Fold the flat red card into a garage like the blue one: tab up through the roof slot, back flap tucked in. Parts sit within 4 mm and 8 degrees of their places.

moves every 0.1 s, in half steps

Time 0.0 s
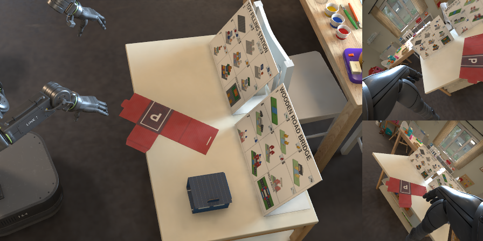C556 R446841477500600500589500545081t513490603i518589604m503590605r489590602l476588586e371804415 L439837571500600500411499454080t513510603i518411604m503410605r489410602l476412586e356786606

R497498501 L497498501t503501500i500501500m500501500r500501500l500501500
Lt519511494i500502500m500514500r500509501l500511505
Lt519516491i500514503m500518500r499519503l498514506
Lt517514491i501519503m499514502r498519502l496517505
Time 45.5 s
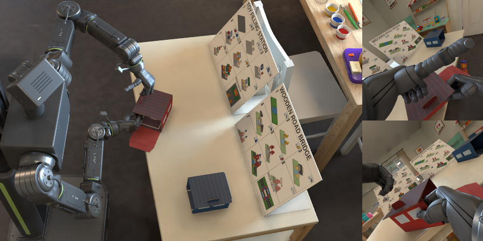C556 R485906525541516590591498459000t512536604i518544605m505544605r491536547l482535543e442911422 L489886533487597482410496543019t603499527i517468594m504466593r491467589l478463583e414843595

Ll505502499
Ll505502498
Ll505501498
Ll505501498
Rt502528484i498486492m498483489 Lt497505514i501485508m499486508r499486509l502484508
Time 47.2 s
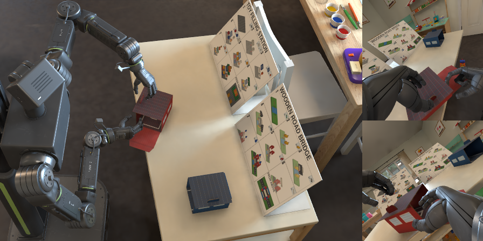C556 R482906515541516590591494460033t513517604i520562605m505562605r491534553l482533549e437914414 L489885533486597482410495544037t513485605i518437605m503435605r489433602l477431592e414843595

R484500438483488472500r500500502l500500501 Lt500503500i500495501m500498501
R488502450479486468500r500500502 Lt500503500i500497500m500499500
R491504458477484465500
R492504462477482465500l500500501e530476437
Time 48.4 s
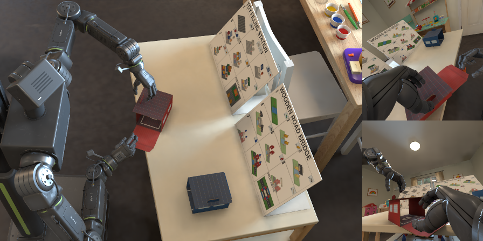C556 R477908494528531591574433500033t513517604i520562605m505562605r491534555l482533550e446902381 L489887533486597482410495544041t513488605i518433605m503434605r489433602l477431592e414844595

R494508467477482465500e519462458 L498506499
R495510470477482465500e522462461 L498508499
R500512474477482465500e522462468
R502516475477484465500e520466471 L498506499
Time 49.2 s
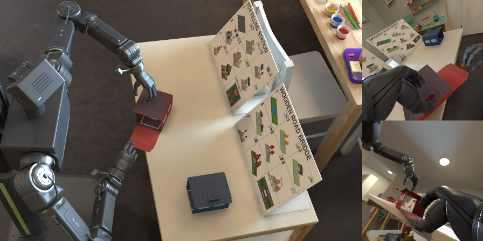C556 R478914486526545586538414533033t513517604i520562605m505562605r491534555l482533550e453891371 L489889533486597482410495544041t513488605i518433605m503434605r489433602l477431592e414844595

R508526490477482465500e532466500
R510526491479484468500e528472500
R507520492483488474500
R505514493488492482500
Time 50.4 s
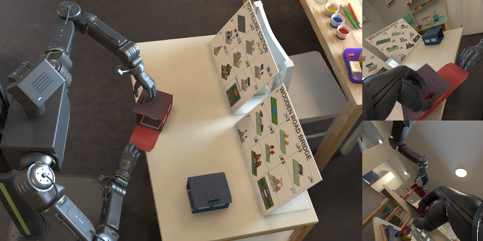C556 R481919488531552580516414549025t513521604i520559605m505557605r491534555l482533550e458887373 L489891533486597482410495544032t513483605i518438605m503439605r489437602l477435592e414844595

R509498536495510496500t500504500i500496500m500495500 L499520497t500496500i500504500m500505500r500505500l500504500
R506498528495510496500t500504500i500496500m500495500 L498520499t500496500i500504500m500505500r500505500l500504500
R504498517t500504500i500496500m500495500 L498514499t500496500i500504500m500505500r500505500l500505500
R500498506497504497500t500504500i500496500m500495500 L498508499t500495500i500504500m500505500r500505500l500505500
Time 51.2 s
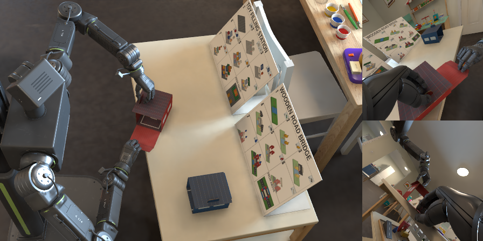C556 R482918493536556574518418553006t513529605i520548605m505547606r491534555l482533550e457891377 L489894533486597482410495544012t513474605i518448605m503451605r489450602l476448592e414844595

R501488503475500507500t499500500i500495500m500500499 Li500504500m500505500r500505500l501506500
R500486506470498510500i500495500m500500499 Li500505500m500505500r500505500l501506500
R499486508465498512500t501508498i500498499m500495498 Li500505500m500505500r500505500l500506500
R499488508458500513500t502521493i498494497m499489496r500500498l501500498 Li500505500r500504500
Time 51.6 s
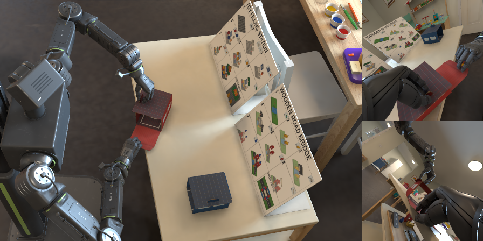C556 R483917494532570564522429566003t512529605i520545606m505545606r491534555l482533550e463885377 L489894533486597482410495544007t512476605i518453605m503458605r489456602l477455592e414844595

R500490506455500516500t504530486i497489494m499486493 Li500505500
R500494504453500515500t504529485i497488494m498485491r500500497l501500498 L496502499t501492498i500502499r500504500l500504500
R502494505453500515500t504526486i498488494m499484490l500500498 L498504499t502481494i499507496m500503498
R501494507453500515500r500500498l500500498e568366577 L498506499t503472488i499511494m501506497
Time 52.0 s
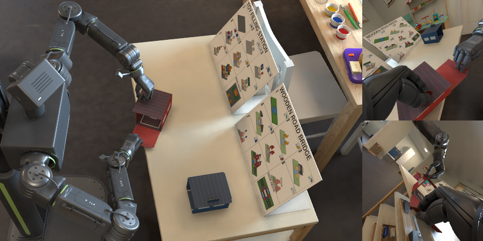C556 R483916494526586544527450582000t513534604i521543605m506544605r492534552l482533547e478866385 L489894533486597482410495544000t513470604i517459603m503460604r490461601l476459592e414844595

R501494507453500515500r500500498l500500498 Lt504473487i499510495m501506497
R501494507453500515500r500500498l500500498 Lt503474487i499510495r500501501
R501494507453500515500e527376593 Li500511495m500506497e502500501
R501494507453502515500r500500498l500501498e515388592 Lt503475488r501502499
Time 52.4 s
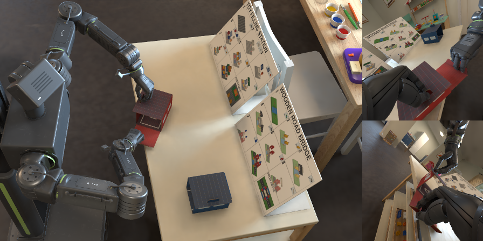C556 R483915495518597519530476592000t513534604i522543604m506544605r492534550l482533545e486845400 L489894533486597482410495544000t513469603i515460603m505461604r490462601l476460592e414844595

R501496509453502515500e505400588 Lr501502499
R501496509455500516500e496410591
R501496509455500516500r500501498l500501499e489420592
R503498510455500516500e483432590
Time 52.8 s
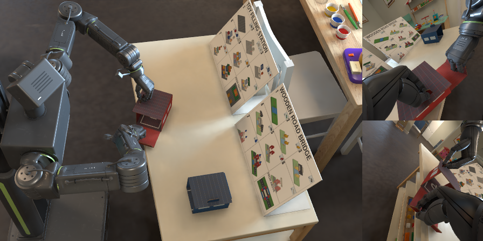C556 R484915496509599493532504595000t513534604i523543604m506544605r492534548l482535544e486829414 L489895533486597482410495544000t513469603i515460603m505461604r490462601l476460592e414844595

R503498510455502516500e482450583
R503498510455502514500e485480574
R500498511457500515500e491506559
R498500510460500514500r500501499e497526546
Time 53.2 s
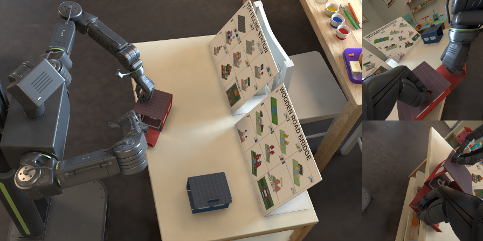C556 R484915497501595468531530590000t513534604i522543604m506543605r492535547l482535543e483824427 L489895533486597482410495544000t513469603i515460603m505461604r490462601l476460592e414844595

R497502507467500513500e500534532
R496500505477500510500e502534522 Lt502475488i502511494r500501500
R497500501487500506500
hold
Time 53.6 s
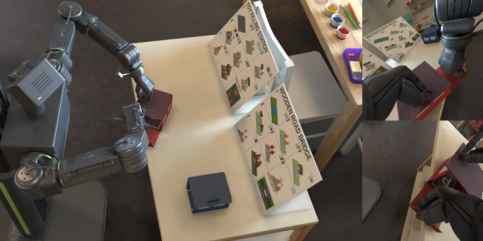C556 R484915498496589455529544585000t513533604i522543604m506543605r492536547l482535543e483829431 L489895533486597482410495544000t513469603i515460603m505461604r490463601l476460592e414844595

hold
hold
R499500497504500501500t503520491i495490496m498488493
R497500497506500500500t501507498i498497499m499496498e507518483
R498498495514502502500t500499500i500501500m500501500e512526466
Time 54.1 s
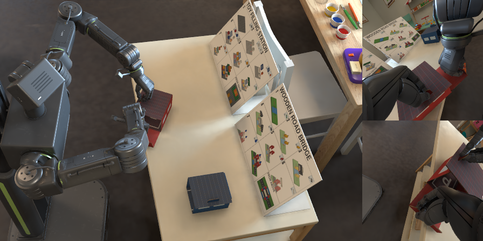C556 R484915498496590456529543586000t514533604i522543605m506543605r492536547l482535543e484830431 L489895533486597482410495544000t513469603i515460603m505461604r490462601l476460592e414844595

R498498495522502500500e515538446
R499496493530502499500t500500499i501502500m500502500e517544427
R497496490538502498500t500500499i501503500m500503500
R497496486542504498500t500496499i501507500m500508500r500499501l500500501
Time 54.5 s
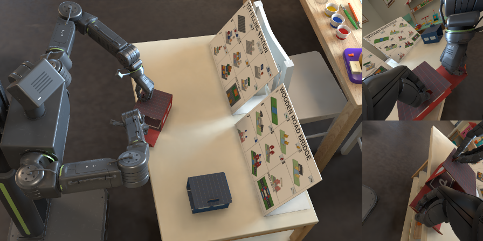C556 R484915497496595470530529591004t513529604i522545604m506545605r492536547l482535543e486836420 L489895533486597482410495544000t513469603i515460603m505461604r490462601l476460592e414844595

R494494483545502496500t499490499i500514500m500513500r500498503
R493494480546502493500t499484500i499520500m500514500r500499505l501498503
R491494479545500490500t499489500i498513501l500499503
R492494477546500488500t500496501i498505501r500500502l500499504
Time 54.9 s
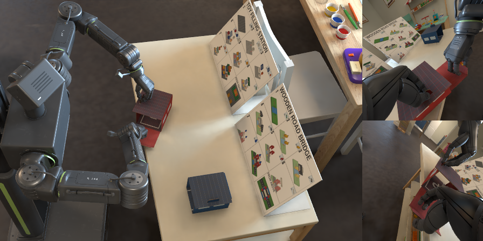C556 R483914495499600496531504595034t512516604i522563605m506560605r492534551l482534546e486842405 L489895533486597482410495544000t513469603i515460603m505461604r490463601l476460592e414844595

R490494477544500488500t500501501i498499501r500500503l500499503
R491496475545500486500t500502500 Lt501475487i501511494m500506496
R491496475545500486500r500500503
R490498472545500486500l501500501
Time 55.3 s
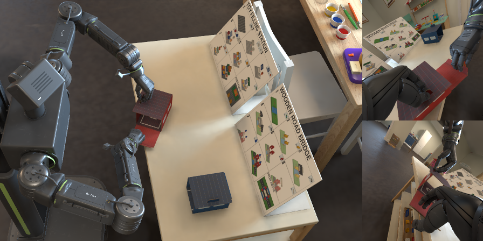C556 R482913492507597522531477592033t512517604i520562605m506561605r492534554l482533549e482856389 L489895533486597482410495544000t513469603i517460603m506461604r490463601l476460592e414844595

R490500472545500486500 Lt501474488i500508496m498509495
R490504470545500486500
R492508471545500484500 Li499507497m499508496
R490514472545500484500 Li498504498m500505497
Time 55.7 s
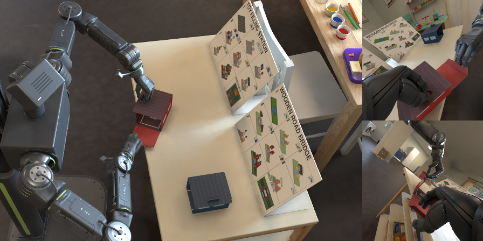C556 R481913489515588546528452583033t512517604i520562605m506561605r492534555l483533550e470873375 L489895533486597482410495544000t513469604i520460604m503461604r490463601l476460592e414844595

R492522473545500484500 Lm501504498
R493530475545500486500 Li498507497m501504498
R495538481543500485500 Lt501475488i498509496m500506497
R497544492543500485500
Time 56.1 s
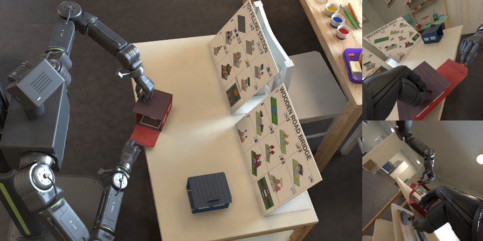C556 R480916486521571567522430568033t512517604i520562605m506562605r492534555l483533550e449891369 L489894533486597482410495544000t513468604i518459604m504460604r490462601l476460592e414844595

R501544503542502487500 Li499510495
R503538508535502488500
R503526508525502491500e421562550
R502514505515502495500e454534533
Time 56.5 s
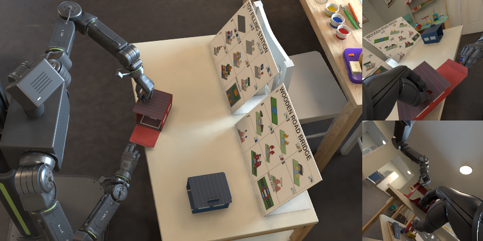C556 R480922487526554580517416552033t512517604i520562605m506562605r492534555l483533550e431906376 L489894533486597482410495544000t513469604i518459604m503460604r490462601l476460592e414844595

Li498508496
hold
Li499510495
Li500512494
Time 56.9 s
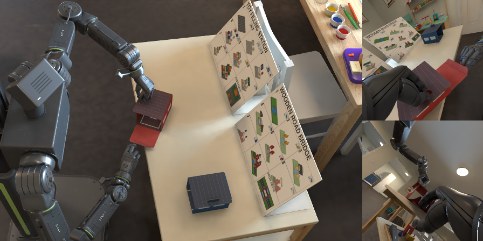C556 R480922487527552581516414549033t512517604i520562605m506562605r492534555l483533550e428908378 L489894533486597482410495544000t513469604i516459604m503460604r490462601l476460592e414844595

hold
R499500502503500499500 Li499509496
R502500505508500497500
R506490513516500493500
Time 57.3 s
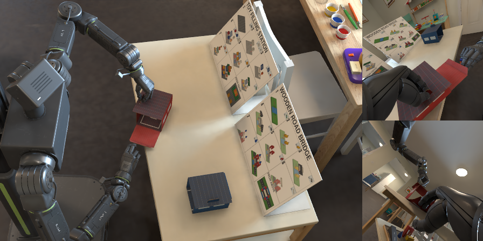C556 R481922488527550582516413547033t512517604i520562605m506562605r492534555l483533550e427909379 L489894533486597482410495544000t513469604i518459604m503461604r490462601l476460592e414844595

R508470523525500491500
R508454527535500488500m499500500
R511442532540500486500
R513440538545500486500m499501500
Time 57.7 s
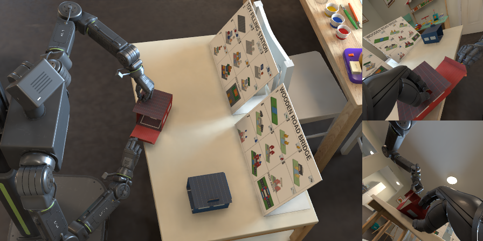C556 R482914493530531590509405529032t512517604i520561605m505561605r492534555l483533550e424913388 L489894533486597482410495544000t513469604i518459604m503460604r490462601l476460592e414844595

R514440545545500486500m500501500
R516446552545500486500
R516452556542500487500
R517462554537500489500
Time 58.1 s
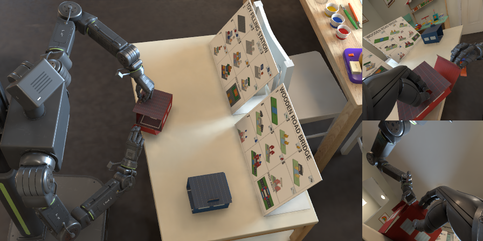C556 R485905502531504595501400504032t512517604i520561605m505562605r492534555l483533550e424917404 L489894533486597482410495544000t513469604i518459604m503460604r490462601l476460592e414844595

R514472545527500492500
R511484532
R506492522500500500500
R503498514488500504500
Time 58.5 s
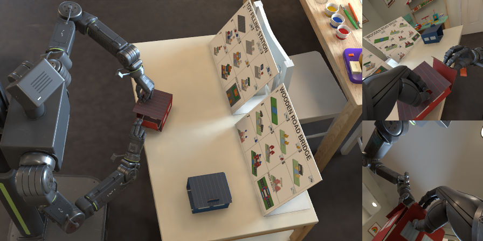C556 R487902507531496595499400496033t512517604i520562606m505562605r492534555l483533550e426917414 L489894533486597482410495544000t513469604i518459604m503460604r490462601l476460592e414844595

R501502509480500507500
R501504507473500508500
R500504504470500510500i500499500m500498501
R500502504468500511500m500498500
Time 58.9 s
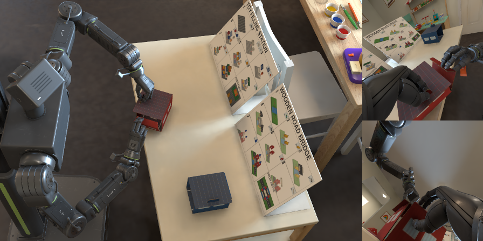C556 R488903509530512594504401511034t512517604i520563606m505563606r492534555l483533550e428917409 L489894533486597482410495544000t513469604i518459604m503460604r490462601l476460592e414844595

R499504502466500510500
R500504500470500510500m500498499
Ri500498499
Rm500497499
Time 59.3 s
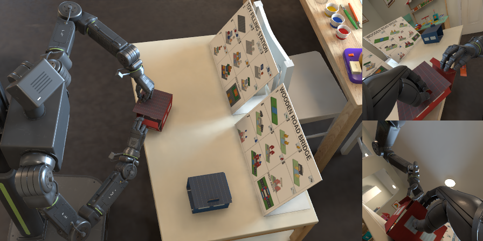C556 R488904509530527591509404526033t512517604i520562605m505562605r492534555l483533550e433914402 L489894533486597482410495544000t513469604i518459604m503460604r490462601l476460592e414844595

Rm500497500
Ri500498500 Lt502475488i498510495
hold
Li499512494
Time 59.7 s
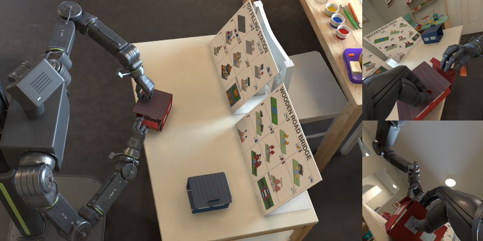C556 R488904509530528591509404527032t512517604i520562605m505562605r492534555l483533550e433914401 L489894533486597482410495544000t513469604i515459604m503460604r490462601l476460592e414844595

Li502515492r500501500
R501500503 Li500513493
R502498505 Li499510495
R504498510
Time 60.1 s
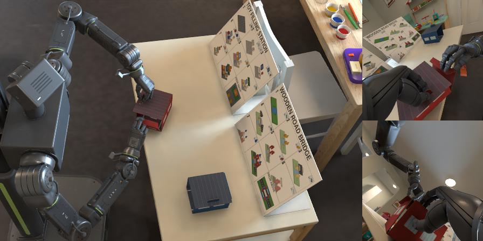C556 R488904509529528591509404527032t512517604i520562605m505561605r492534555l483533550e433914402 L489895533486597482410495544000t514469604i521460604m504461604r490463601l476460592e414844595

R505496515 Li497507496
R506498517503498499500 Li495503498m500504497r500499500
R505498515i499498500 Li496506497
R504500510510500497500m500499499 Li498511495
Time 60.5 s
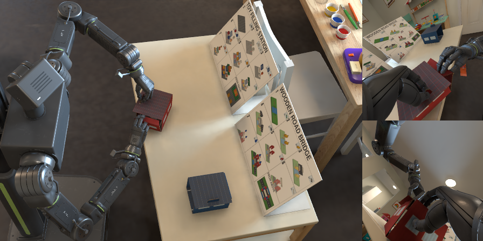C556 R489903512529527592508404526032t512517604i520561605m505561605r492534555l483533550e435914404 L489895533486597482410495544000t513468604i518458604m502460604r490462601l476460592e414844595

R501502507515500495500 Lt501476488i499513493
R501502503515502495500
R499502502510500496500
R501498503507500499500i500498500
